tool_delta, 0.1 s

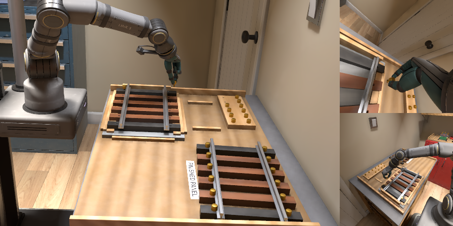R 44 466 1306, 15 99 -8, 48 0 88, 2, tips 13 28 104, 14 49 106, 6 37 54. Base. Camera 578, 2 41 91, 100 -6 0

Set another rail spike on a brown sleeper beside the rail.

R564458489496501479498t502514495i502485494m500500499 B500500500
